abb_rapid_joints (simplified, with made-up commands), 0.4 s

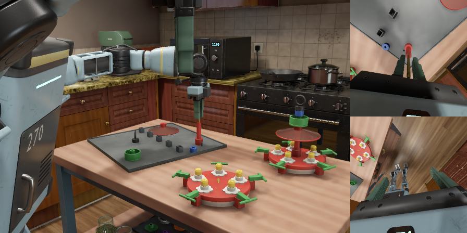R joints 140 45 -89 91 118 -115 52, 423 -265 424, 0 0 -100, 0 -100 0, 110. L joints 111 62 -101 69 94 -87 -23, 516 531 131, 0 0 -100, 49 87 0, 20. Torso joints 490. Base. Camera 399 -795 473, 2 97 -25, 100 -2 -2
T_ROB_R: MoveAbsJ [139.9,44.9,-89.0,90.8,117.7,-114.8,52.3], v10, fine, tool0;
T_ROB_R: g_MoveTo 110.0;
T_ROB_L: MoveAbsJ [110.7,62.3,-100.6,68.7,94.4,-86.6,-23.2], v10, fine, tool0;
T_ROB_L: g_MoveTo 20.0;
Set_torso [490.2];
Set_base [0.0,0.0,0.0];

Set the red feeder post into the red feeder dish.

T_ROB_L: MoveAbsJ [108.6,62.3,-100.5,68.7,94.2,-84.5,-23.2], v50, fine, tool0;
Set_base [-0.1,0.0,0.0];
